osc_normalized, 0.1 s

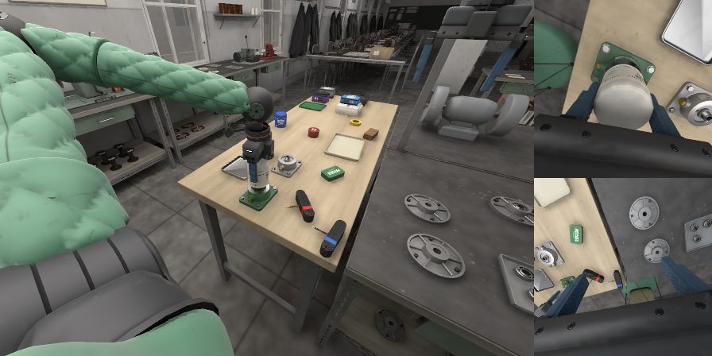R 742 39 382, 0 0 -100, 0 -100 0, 110. L 516 397 106, 0 1 -100, 96 29 0, 67. Base. Camera 129 58 483, 62 49 -62, 62 -79 0

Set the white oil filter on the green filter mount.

[0.000, 0.000, 0.000, 0.000, 0.000, 0.000, -1.00, 0.000, 0.002, -0.004, 0.000, 0.000, 0.000, -0.04, 0.000, 0.000, 0.000]
